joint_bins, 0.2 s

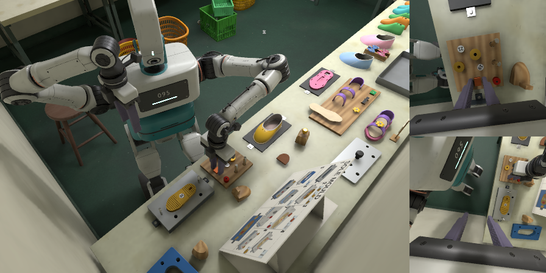R joints 151 35 -99 99 -37 108 -43, 300 -150 309, 0 0 -100, 94 35 0, 57. L joints 115 30 -108 108 109 -78 3, 411 101 30, 0 0 -100, 94 34 0, 28. Torso joints 207. Base. Camera 944 -150 954, -59 23 -77, 40 92 -4

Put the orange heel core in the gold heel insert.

128 128 128 128 128 128 128 115 128 128 128 128 128 128 128 0 128 128 128 128
